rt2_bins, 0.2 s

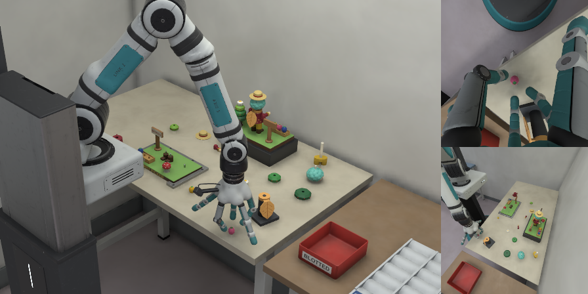R 326 -287 41, 0 0 -100, 100 0 0, 46, tips 0 -31 146, 111 -36 131, 18 25 147, -18 25 146, -113 -37 129. Base. Camera -803 -1253 1176, 64 57 -51, 67 -74 2

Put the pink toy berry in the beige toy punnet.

0 127 129 118 128 128 128 197 128 133 128 128 128 128 125 123 129 130 124 128 128 128 128 128 128 128
